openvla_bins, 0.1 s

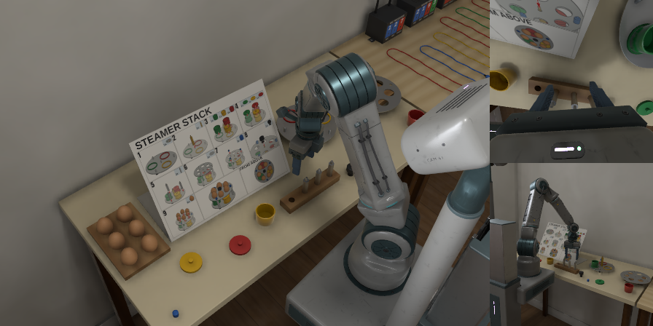R 168 -3 1473, 0 65 76, 56 -62 54, 71. Base. Camera 1187, 0 -66 -75

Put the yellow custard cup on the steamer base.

116 137 119 127 123 122 164 128 128 128
